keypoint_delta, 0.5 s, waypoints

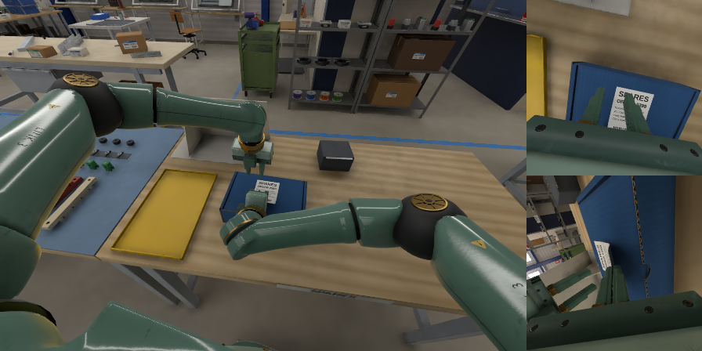R -3 470 349, 16 57 80, -11 82 -56, 0. L -26 450 454, 3 99 16, 98 0 -20, 32. Base. Head 17 46. Camera 1426, 0 72 70, 100 0 0

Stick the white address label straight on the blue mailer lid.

R500501500500498500500498500 L544533491501501499501501499 B500500500
